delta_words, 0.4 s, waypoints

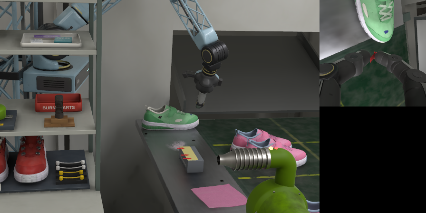R 199 652 2201, -13 87 48, 14 -46 88, 6, tips 0 -16 176, 30 125 157, 0 13 178, -30 123 158. Base. Camera 802, 1 30 96, 100 -4 0

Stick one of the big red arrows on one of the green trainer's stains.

R right 12 down 8 away 77 tipnear 5 ccw 15 tipleft 5 open 1t500500500i500500500m500499500r500501499 B500500500
